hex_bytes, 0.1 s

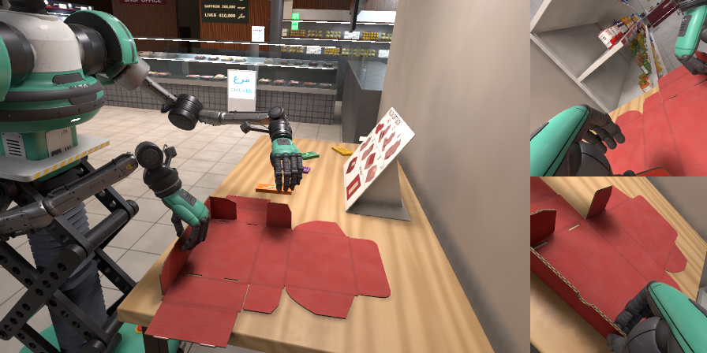R -163 434 632, -21 98 1, 98 21 -1, 0, tips 16 38 123, 17 51 124, 4 49 123, -13 47 121, -27 50 109. L 55 360 789, 5 93 -37, -9 38 92, 36, tips 15 -21 124, 21 -72 125, 4 -72 125, -13 -73 122, -27 -75 109. Base. Camera 487, 2 39 92, 100 -4 0

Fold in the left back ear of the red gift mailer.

800800800800800800FFF80080080080080080080080080080080080080080080087691276489F7B17889EE800800800800800800800800800800800800800800800800800800
